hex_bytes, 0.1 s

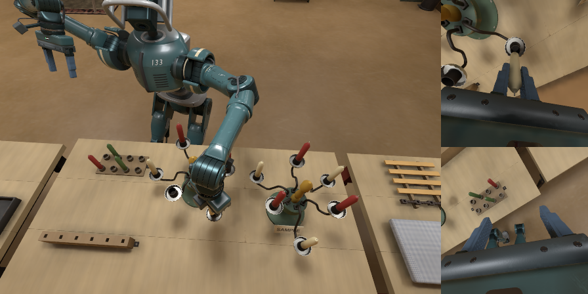R -567 462 640, -16 91 -39, -92 0 38, 85. L -20 597 195, 0 100 -1, 67 -1 -74, 19. Base. Camera 846, 1 83 56, 100 -1 0

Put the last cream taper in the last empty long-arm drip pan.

800800800800800800391818801836800800800FFF800800800
